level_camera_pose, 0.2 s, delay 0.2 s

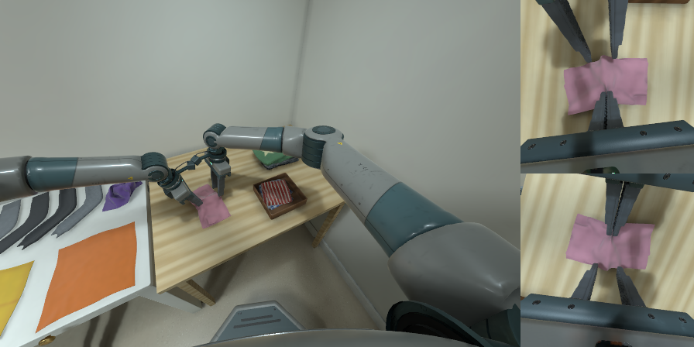R -183 598 465, -14 98 -11, -61 0 80, 42. L -257 611 408, 21 96 17, 61 0 -79, 2. Base. Camera 660, 0 73 68, 100 0 0
R454649366486598489439500580042 L436653352521596517561500421002 B500500500

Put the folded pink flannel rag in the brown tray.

R453653366485598488438500579042 L436653352521596517562500421003
